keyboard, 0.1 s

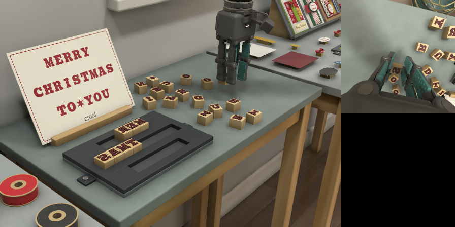R 153 375 962, 0 100 0, -73 0 -68, 27. Camera 1195, 1 45 89, 100 -2 0

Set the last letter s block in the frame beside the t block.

> a11 r3 s15 q6 x27
